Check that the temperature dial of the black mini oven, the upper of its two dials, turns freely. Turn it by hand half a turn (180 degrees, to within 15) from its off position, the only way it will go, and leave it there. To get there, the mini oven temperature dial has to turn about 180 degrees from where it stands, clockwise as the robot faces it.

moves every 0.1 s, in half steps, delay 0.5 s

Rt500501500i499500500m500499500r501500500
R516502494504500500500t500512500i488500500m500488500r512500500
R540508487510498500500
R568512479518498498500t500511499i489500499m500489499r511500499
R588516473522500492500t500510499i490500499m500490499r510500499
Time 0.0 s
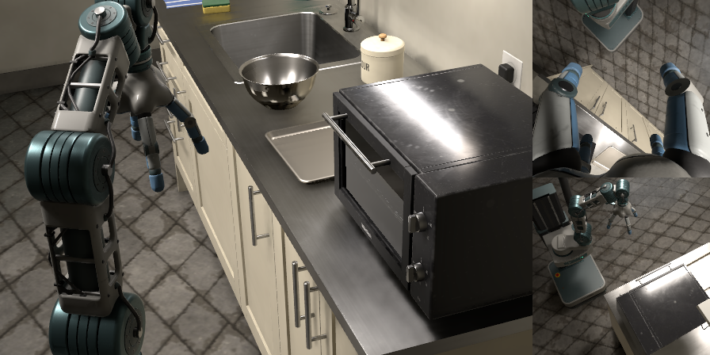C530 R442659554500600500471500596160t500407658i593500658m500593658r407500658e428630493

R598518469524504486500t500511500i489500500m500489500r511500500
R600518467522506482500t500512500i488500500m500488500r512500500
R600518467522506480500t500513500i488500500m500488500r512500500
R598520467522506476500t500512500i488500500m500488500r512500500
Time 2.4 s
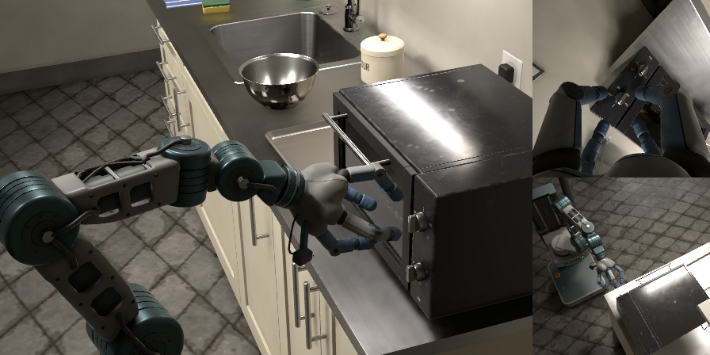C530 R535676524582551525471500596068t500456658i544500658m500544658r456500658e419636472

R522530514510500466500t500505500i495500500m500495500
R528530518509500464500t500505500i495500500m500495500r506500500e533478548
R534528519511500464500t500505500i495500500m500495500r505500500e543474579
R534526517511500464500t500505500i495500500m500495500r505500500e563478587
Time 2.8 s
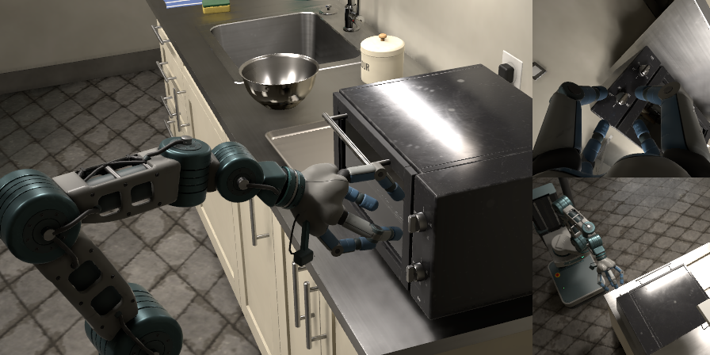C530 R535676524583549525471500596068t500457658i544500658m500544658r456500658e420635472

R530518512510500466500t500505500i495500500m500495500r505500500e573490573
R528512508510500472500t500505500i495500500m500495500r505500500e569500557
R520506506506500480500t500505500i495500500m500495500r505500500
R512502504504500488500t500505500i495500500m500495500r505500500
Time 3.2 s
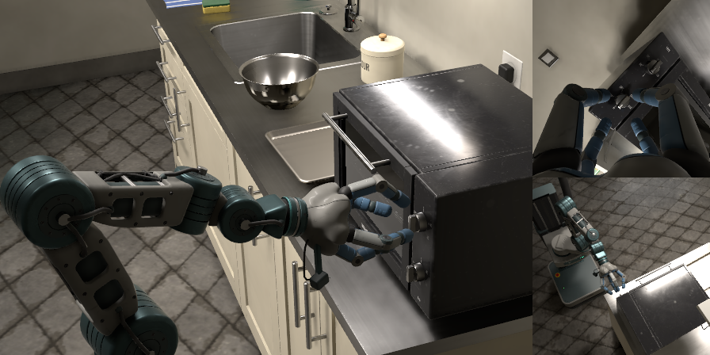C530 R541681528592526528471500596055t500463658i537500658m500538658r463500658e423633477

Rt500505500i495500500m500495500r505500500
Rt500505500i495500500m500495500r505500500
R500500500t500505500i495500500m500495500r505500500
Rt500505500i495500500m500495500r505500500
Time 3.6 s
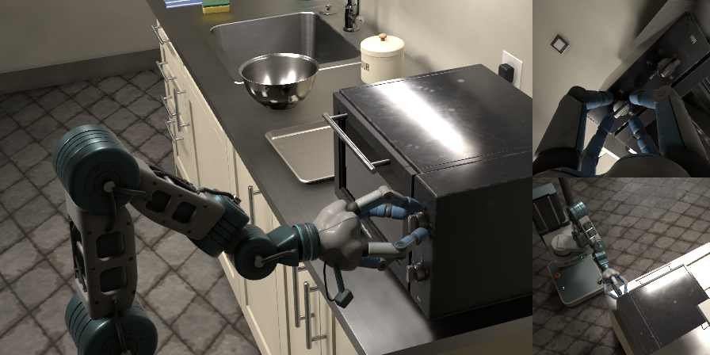C530 R547684530596504529471500596043t500470658i532500658m500532658r469500658e437630492

Rt500501500i495500500m500495500r505500500
Rt500501499i499500499m500499499r502500499
Rt500508496i490500495m500490495r511500495
Rt500516492i479500489m500479489r522500488
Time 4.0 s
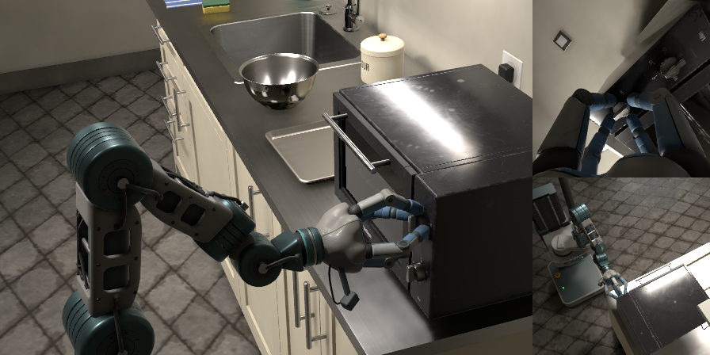C530 R548684531596500529471500596031t500476658i526500658m500526658r475500658e441631495

Rt500521489i470500483m500470483r530500482
R500500500508500502500m500471483
R500500500526500508500t500519490
R498500500550500515500i472500484e486504506
R498500500576500523500m500472484
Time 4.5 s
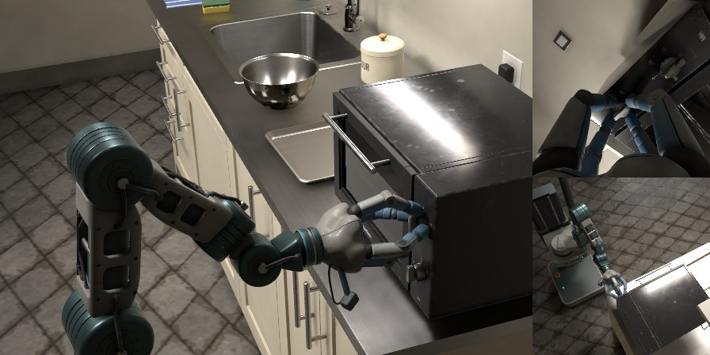C530 R548684531596500529471500596026t500478657i523500657m500523657r477500658e441631495

R498500500594500529500
R500500500602500531500
R498500500606500532500
R498500500606500532500
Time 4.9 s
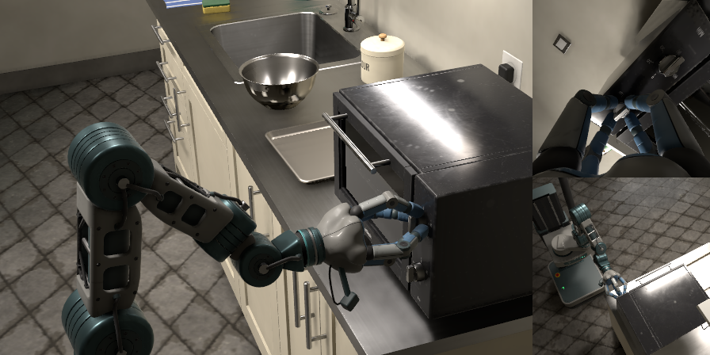C530 R549684531596500529471492595023t500479657i522500657m500522657r479500657e441631495

R500500500606500532500
R500500500606500530500
R498500500606500530500
R498500500608500532500
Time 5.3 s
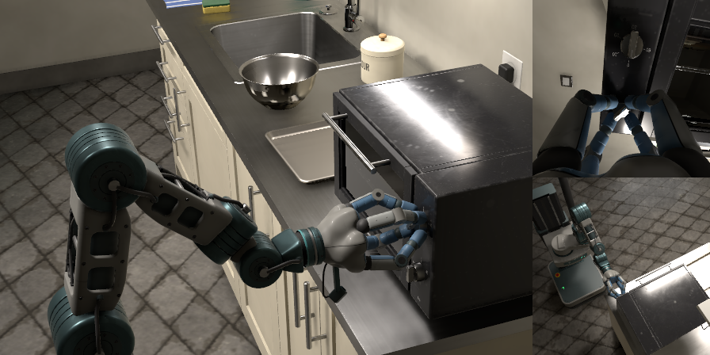C530 R549684531596500529479432570023t500479657i522500657m500522657r479500657e439632496

R500500500608500532500
R500500498606500532500
R500500498604500530500
R498500498604500530500
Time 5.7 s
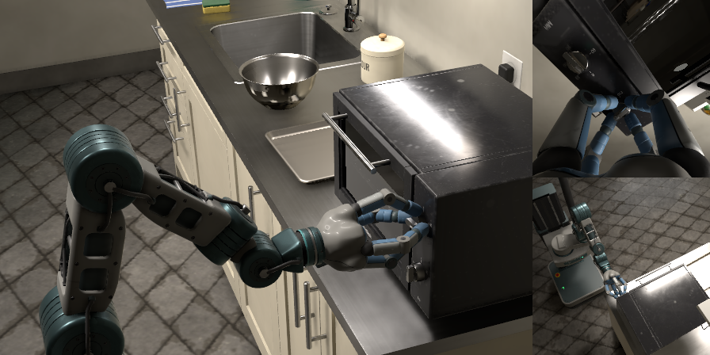C530 R549684531596500529500400501023t500479657i522500657m500522657r479500657e438633496

R498500498594500527500
R500500498570500521500
R500500498544500513500
R500500498522500508500
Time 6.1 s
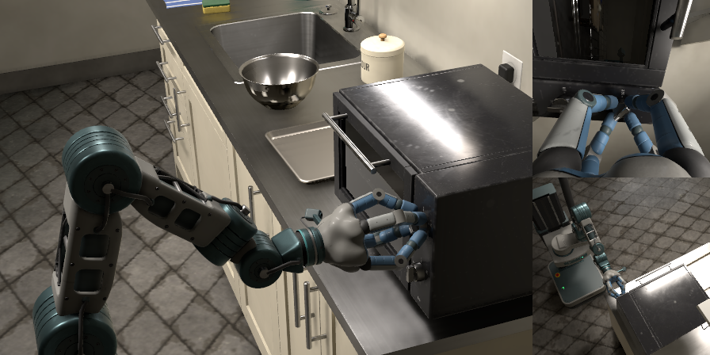C530 R548684531596500529521431431023t500479657i522500657m500522657r479500657e437633496

R500500498506500502500
hold
hold
hold
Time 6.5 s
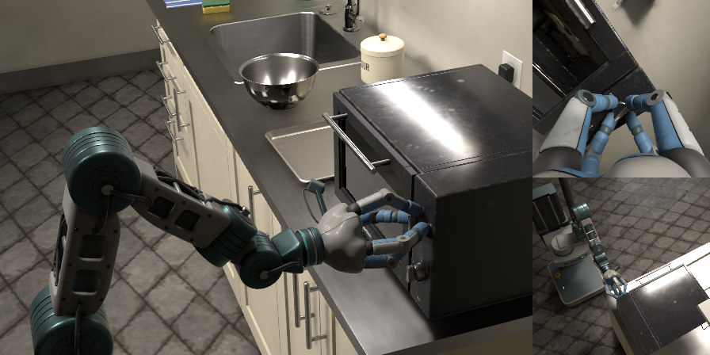C530 R548684531596500529529492405023t500479657i522500657m500522657r479500657e437634496

R498500498t500511495i482500491m500482491r518500491
R494500498t500502499i497500499m500497499r503500499
R486500494t500498500i502500500m500502500r498500500
R474500490t500497500i504500500m500504500r496500500
R456500487t500492500i507500500m500508500r492500500
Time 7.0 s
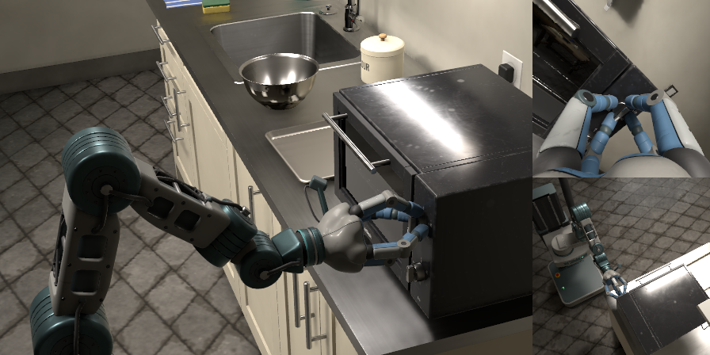C530 R548684531596500529529502404024t500479657i522500657m500522657r479500657e437634496

R444500485t500480500i521500499m500520500r480500499
R434500481t500476501i524500500m500523501r476500500e436494485
R430498479i518500500m500518500e434500479
R440498481t500491500m500510500e444500481
R458498485e458498485
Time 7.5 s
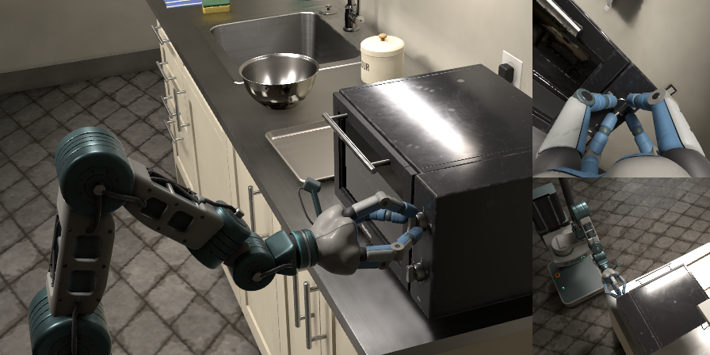C530 R545684529596500529529502404029t500476657i525500657m500524657r475500657e435633495

R480502492m500502500e478500492
hold
R500498500
hold
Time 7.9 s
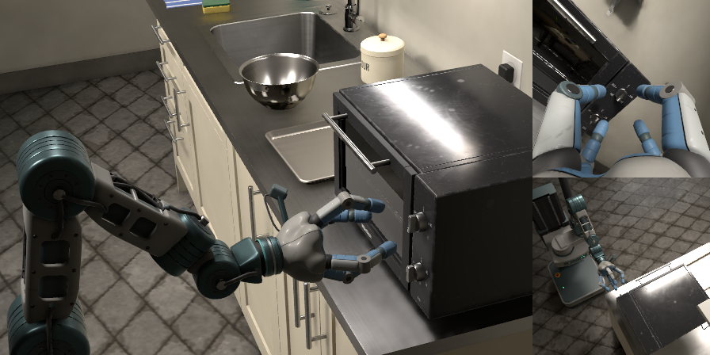C530 R531684525596500530530502405075t500452658i548500658m500546658r453500658e423632492

hold
hold
hold
hold
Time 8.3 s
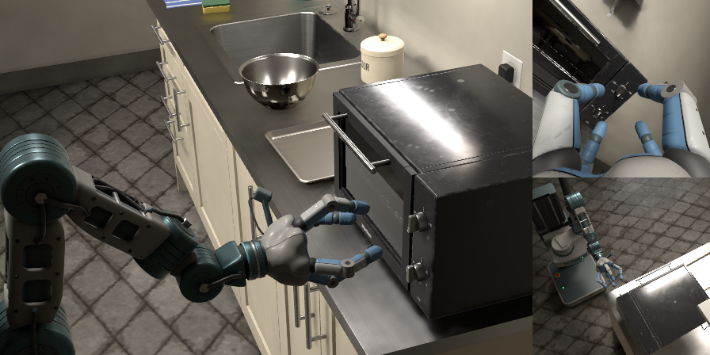C530 R527684524596500529529502404079t500451657i549500658m500549658r451500657e417632490

hold
hold
hold
hold
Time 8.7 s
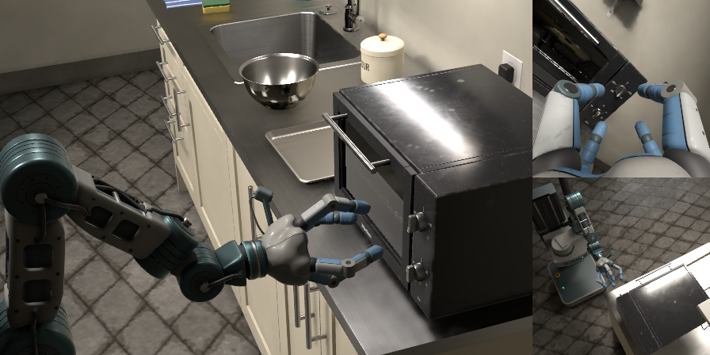C530 R527684524596500529529502404080t500451657i549500658m500549658r451500657e417632490

hold
hold
hold
hold
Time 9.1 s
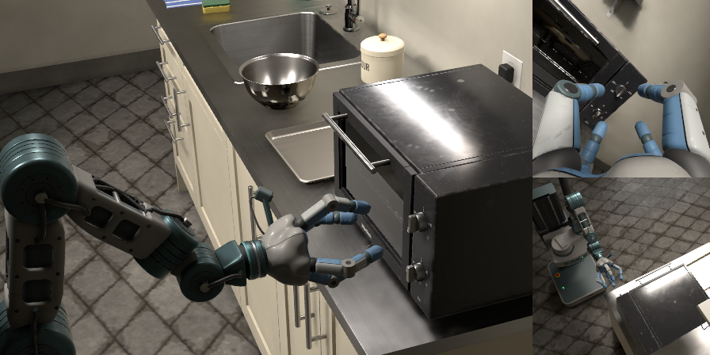C530 R527684524596500529529502404080t500451657i549500658m500549658r451500657e417632490

done
